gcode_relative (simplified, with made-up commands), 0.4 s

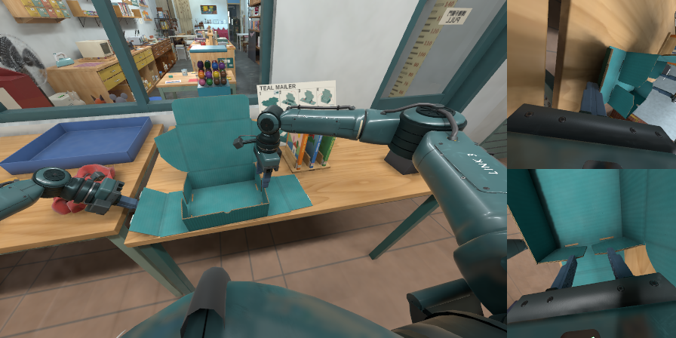R 511 -127 93, 2 8 -100, 100 6 2, 57. L 511 278 40, 7 -68 -73, 2 -73 68, 0. Base. Head -11 41. Camera 109 -16 492, 74 -15 -66, -20 -98 0

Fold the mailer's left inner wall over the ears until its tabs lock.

T1 G91 G1 X0.0 Y0.0 Z0.0 A0.0 B0.0 C0.0 S58.2
T2 G91 G1 X0.0 Y-20.2 Z33.1 A-4.0 B-1.4 C1.0 S27.0
